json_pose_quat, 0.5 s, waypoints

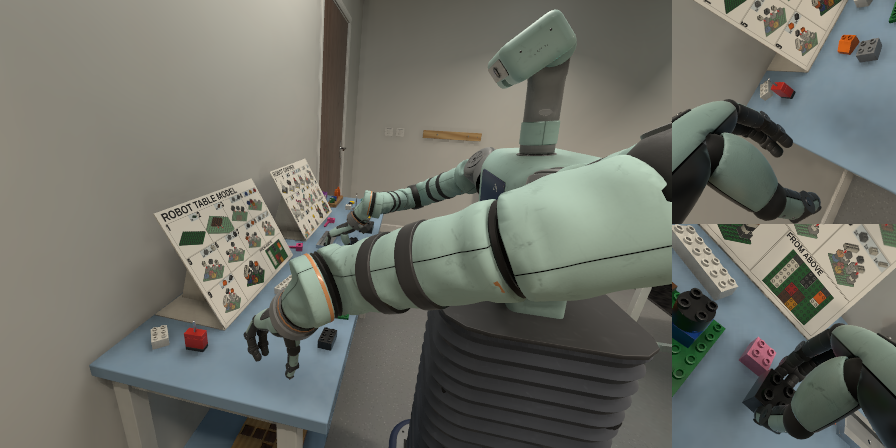R 469 -176 59, 0 0 -100, 100 -6 0, 26, tips 12 19 104, 17 57 105, 3 57 105. L 444 371 133, 1 -1 -100, -91 42 -1, 46, tips 13 -10 104, 18 -68 105, 4 -69 105. Base. Camera 291 714 483, 19 -92 -33, -97 -22 5
{"right": {"position": [0.469, -0.176, 0.059], "rotation": [0.001, 0.727, 0.687, 0.002], "gripper": 0.026, "thumb": [0.012, 0.019, 0.104], "index": [0.017, 0.057, 0.105], "middle": [0.003, 0.057, 0.105]}, "left": {"position": [0.444, 0.371, 0.133], "rotation": [0.000, -0.539, 0.842, -0.005], "gripper": 0.046, "thumb": [0.013, -0.010, 0.104], "index": [0.018, -0.068, 0.105], "middle": [0.004, -0.069, 0.105]}, "base": [0.000, 0.000, 0.000]}

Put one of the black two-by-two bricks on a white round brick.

{"right": {"position": [0.432, -0.095, 0.097], "rotation": [-0.001, 0.678, 0.735, -0.002], "gripper": 0.011, "thumb": [0.016, 0.048, 0.094], "index": [0.017, 0.037, 0.098], "middle": [0.004, 0.047, 0.102]}, "left": {"position": [0.445, 0.373, 0.132], "thumb": [0.013, -0.009, 0.104], "index": [0.018, -0.069, 0.105], "middle": [0.003, -0.068, 0.105]}, "base": [0.000, 0.000, 0.001]}
